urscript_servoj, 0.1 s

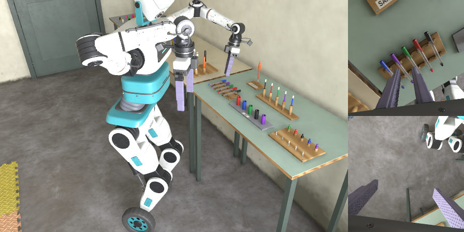R joints -1 120 23 111 126 -96 30, 338 -370 328, 0 0 -100, 0 100 0, 128. L joints 112 67 -123 100 -72 81 44, 402 355 100, -16 -14 -98, 29 -95 9, 26. Torso joints 336. Base. Camera 592 -1340 890, -25 80 -54, 96 27 -4
servoj([-0.0227, 2.1020, 0.3961, 1.9445, 2.2002, -1.6756, 0.5226]) # right
rq_move(0) # right
servoj([1.9500, 1.1684, -2.1387, 1.7412, -1.2495, 1.4118, 0.7676]) # left
rq_move(203) # left
set_torso([0.336])
set_base([0.000, 0.000, 0.0000])

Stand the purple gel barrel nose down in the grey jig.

servoj([-0.0234, 2.1014, 0.3955, 1.9456, 2.1994, -1.6746, 0.5233]) # right
servoj([1.9033, 1.1791, -2.1251, 1.6941, -1.2507, 1.4071, 1.0074]) # left
set_base([0.000, 0.000, -0.0001])
